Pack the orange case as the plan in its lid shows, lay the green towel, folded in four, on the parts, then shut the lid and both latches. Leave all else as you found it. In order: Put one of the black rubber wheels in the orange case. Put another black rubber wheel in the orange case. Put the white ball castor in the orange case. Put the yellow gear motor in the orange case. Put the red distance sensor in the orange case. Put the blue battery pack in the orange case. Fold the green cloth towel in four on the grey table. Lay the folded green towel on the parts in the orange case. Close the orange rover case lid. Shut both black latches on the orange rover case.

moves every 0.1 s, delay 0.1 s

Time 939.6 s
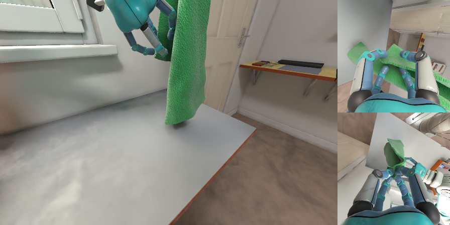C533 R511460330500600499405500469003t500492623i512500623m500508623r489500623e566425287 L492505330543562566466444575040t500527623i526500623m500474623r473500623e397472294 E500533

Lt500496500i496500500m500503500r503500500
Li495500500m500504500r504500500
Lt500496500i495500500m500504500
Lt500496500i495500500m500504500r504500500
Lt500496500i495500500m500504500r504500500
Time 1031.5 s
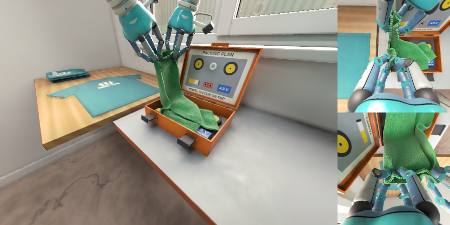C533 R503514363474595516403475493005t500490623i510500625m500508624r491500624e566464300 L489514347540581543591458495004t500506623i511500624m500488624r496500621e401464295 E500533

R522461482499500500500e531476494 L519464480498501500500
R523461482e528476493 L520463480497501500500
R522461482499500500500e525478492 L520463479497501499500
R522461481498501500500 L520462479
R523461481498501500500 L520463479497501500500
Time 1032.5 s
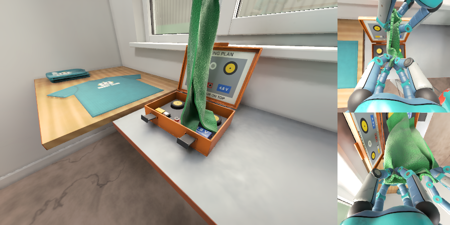C533 R526477343475596512403476494005t500490623i510500625m500508624r491500624e593444291 L512476327544583535589454496004t500506623i511500624m500488624r496500621e418444295 E500533

R530473475498501500500 L528473472497501499500
R529474474498501500500 L527475472497501499500
R527479476 L524480475497501499500
R524484480499500499500 L521486478497501500500
R521488482498500499500 L519489479497501500500
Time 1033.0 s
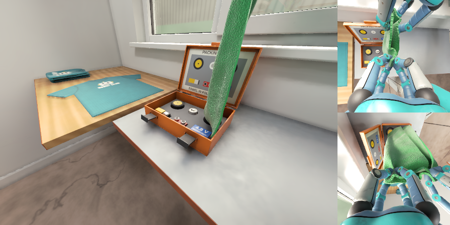C533 R541464330476597509403476494005t500490623i510500625m500508624r491500624e606438282 L526463314547583531588452497004t500506623i511500624m500488624r496500621e431435293 E500533

R520491483 L518492480497501499500
R520493483 L517494481497501499500
R519494483499501500500 L517495481
R518495485 L515496482498501500500
R515496487499500500500 L513496484
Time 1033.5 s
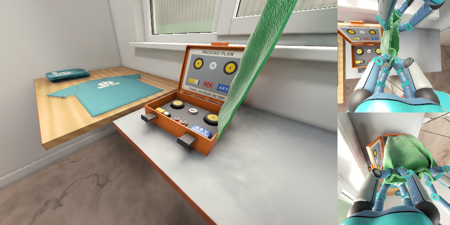C533 R551460321477597506403477495005t500490623i510500625m500508624r491500624e615437275 L537459305548583527587450498004t500506623i511500624m500488624r496500621e441431290 E500533

R509497492 L507497490
hold
hold
hold
L499499497
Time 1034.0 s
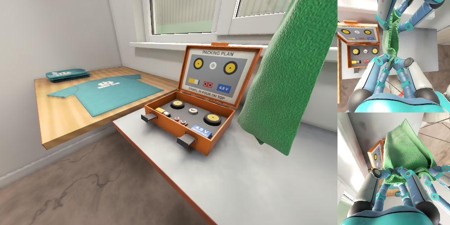C533 R555459317477597505403477494005t500490623i510500625m500508624r491500624e618437272 L540459301549583526587450498004t500506623i511500624m500488624r496500621e444430289 E500533

hold
hold
hold
hold
hold
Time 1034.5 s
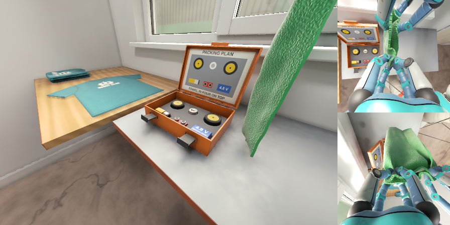C533 R555459317477597505403477494005t500490623i510500625m500508624r491500624e618437272 L541459301549583526586450498004t500506623i511500624m500488624r496500621e444430289 E500533

hold
hold
hold
hold
hold
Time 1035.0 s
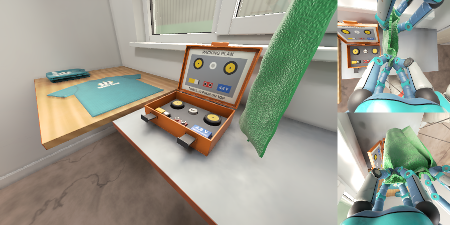C533 R555459317477597505403477494005t500490623i510500625m500508624r491500624e618437272 L541459301549583526586450498004t500506623i511500624m500488624r496500621e444430289 E500533

hold
hold
hold
hold
hold
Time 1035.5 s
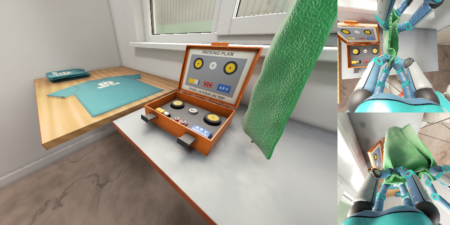C533 R555459317477597505403477494005t500490623i510500625m500508624r491500624e618437272 L541459301549583526586450498004t500506623i511500624m500488624r496500621e444430289 E500533

hold
hold
hold
hold
hold
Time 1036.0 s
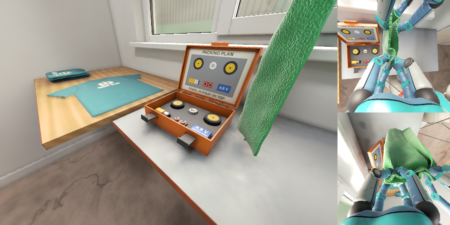C533 R555459317477597505403477494005t500490623i510500625m500508624r491500624e618437272 L541459301549583526586450498004t500506623i511500624m500488624r496500621e444430289 E500533

hold
hold
hold
hold
hold
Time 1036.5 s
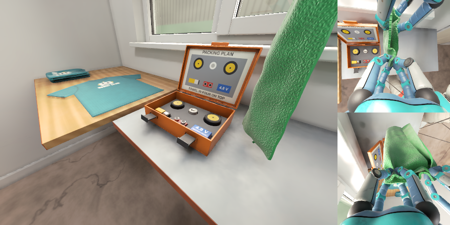C533 R555459317477597505403477494005t500490623i510500625m500508624r491500624e618437272 L541459301549583526586450498004t500506623i511500624m500488624r496500621e444430289 E500533

hold
hold
hold
R500508503 L498509501
R499518507 L496519505
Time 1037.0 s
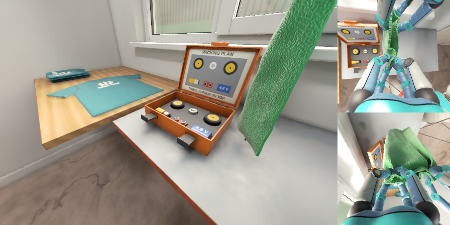C533 R555459317477597505403477494005t500490623i510500625m500508624r491500624e618437272 L541459301549583526586450498004t500506623i511500624m500488624r496500621e444430289 E500533

R493523513501501500500e499507506 L491524511500500501500
R487522518e493506511 L484523516501500501500
R480518522e485506517 L477519519501500501500
R476514524502501501500 L473515522501500502500
R474512526 L472513523501500502500
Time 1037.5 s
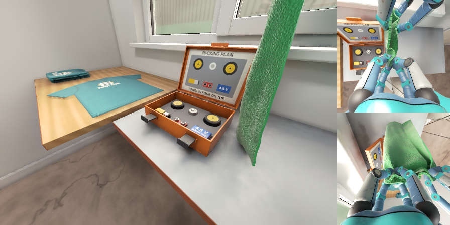C533 R550471325477597506403477494005t500490623i510500625m500508624r491500624e615441277 L535470309548583528587450497004t500506623i511500624m500488624r496500621e438437293 E500533

R474511526502501500500 L472512523502499502500
R473512526 L471513523
R473512525502501500500 L471513523501500502500
R475513524 L473514522502500502500
R477513522502501501500 L475514520502499502500
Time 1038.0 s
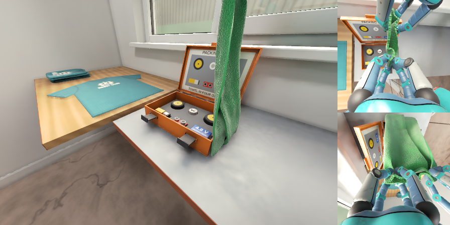C533 R535478338477597508403477494005t500490623i510500625m500508624r491500624e601444288 L521477322546583531588452497004t500506623i511500624m500488624r496500621e425443296 E500533

R478514521502501501500 L475515519502499502500
R478515521502501500500e474505511 L475516519502499502500
R478516521502501500500 L476517519502499502500
R478515520 L477517518502500502500
R481514518502501500500 L479515516502500502500
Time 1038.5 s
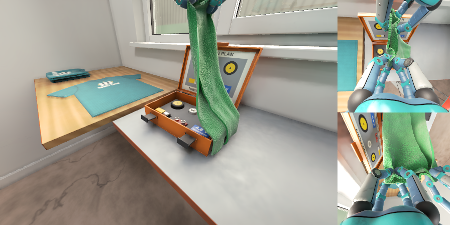C533 R523486350477597510403477494005t500490623i510500625m500508624r491500624e587447295 L508486333544582536589455496004t500506623i511500624m500488624r496500621e415448296 E500533

R483513515503501500500 L481514513502499502500
R485512513 L483513511502499502500
R487512513502501501500 L484513511502499502500
R487512513 L483513512502499501500
R486512513 L484514511502500501500m500542457
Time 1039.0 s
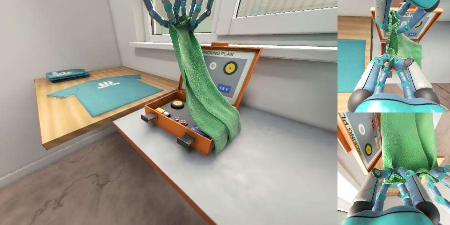C533 R513494358477596513403478494005t500490623i510500625m500508624r491500624e575452298 L499494341541582540590457495004t500506623i511500624m500488624r496500621e409453296 E500533

R486512512502501500500 L484513510501500502500
R486512512 L484513510501499502500
R488511512 L485512510
R490509510 L487511509501500501500
R494505506 L491506505
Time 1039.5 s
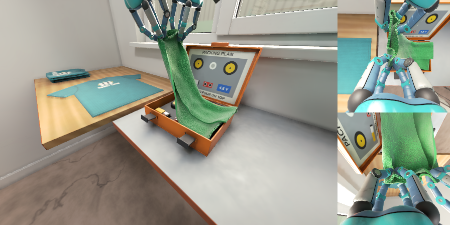C533 R506501364477596514403478494005t500490623i510500625m500508624r491500624e563457299 L491501347540581542591458495004t500506623i511500624m500488624r496500621e404458296 E500533

hold
hold
hold
hold
hold
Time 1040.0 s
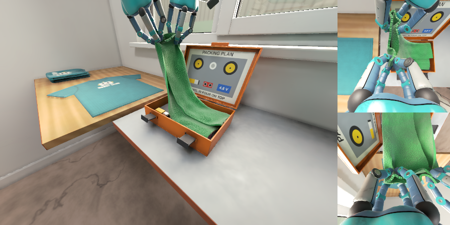C533 R504503365477596514403478494005t500490623i510500625m500508624r491500624e559458299 L489502349540581543591459495004t500506623i511500624m500488624r496500621e403459295 E500533

hold
hold
hold
hold
hold
hold
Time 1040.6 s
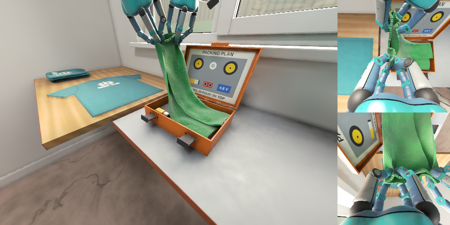C533 R504503365477596514403478494005t500490623i510500625m500508624r491500624e559458299 L489502349539581543591459495004t500506623i511500624m500488624r496500621e403459295 E500533

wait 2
R499489502503501501500 L497490500
R497478503504501503500 L494479501499500499500
R495468503505501504500 L492470502
R494464504506501504500 L491465503498501499500e496484495
R494462505507501504500 L491463504498501498500
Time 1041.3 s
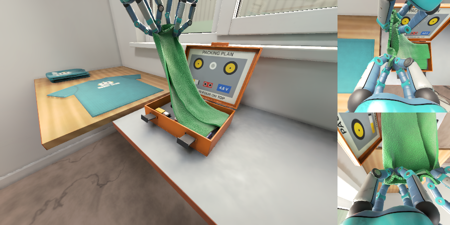C533 R503496366474595519403475493005t500490623i510500625m500508624r491500624e560455299 L488495350541581543590457495004t500506623i511500624m500488624r496500621e402456294 E500533

R493462505508501505500 L490463505498501498500
R492465506508501506500e500485496 L489466505498501498500
R492468506508501506500e500485496 L489468505498501498500
R491472506508501506500 L489472505498502498500
R492475507508501505500 L489475506497502498500
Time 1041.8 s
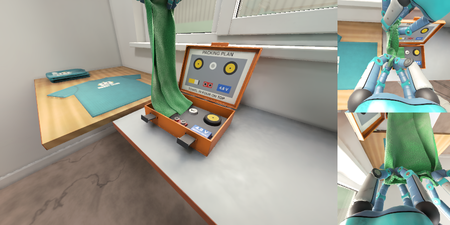C533 R498478369467589531406468490005t500490623i510500625m500508624r491500624e559447297 L483478353545580539588453495004t500506623i511500624m500488624r496500621e401449292 E500533

R492476508508501505500 L489477507497501498500
R491477508508501506500 L489477506498501497500
R490478507508501505500 L488478506
R490478507507501505500 L488478507499501498500
R491479507506501504500 L489480506498501498500
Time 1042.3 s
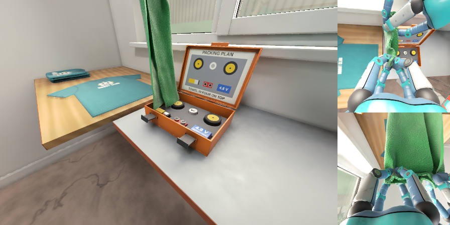C533 R493467373460581542409462486005t500490623i510500625m500508624r491500624e557443295 L478466357549580535586449495004t500506623i511500624m500488624r496500621e402446292 E500533

R493482507505501503500 L491483505
R495489504 L495489502
hold
hold
hold
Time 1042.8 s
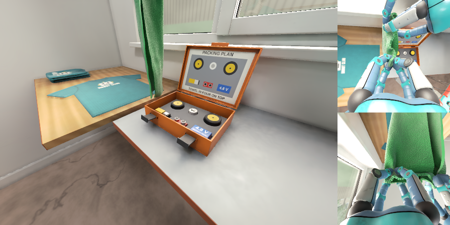C533 R490460376457577547410459485005t500490623i510500625m500508624r491500624e551442294 L475460360551579533585447495004t500506623i511500624m500488624r496500621e403444292 E500533

R501498500
hold
hold
hold
hold
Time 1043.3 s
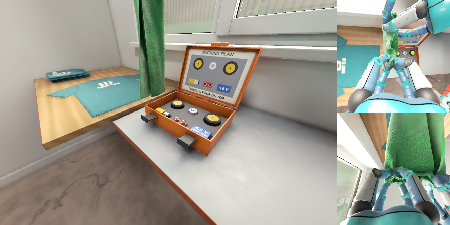C533 R490460376457577548410459484005t500490623i510500625m500508624r491500624e551442294 L475460360551579533585447495004t500506623i511500624m500488624r496500621e403444292 E500533

hold
hold
hold
hold
hold
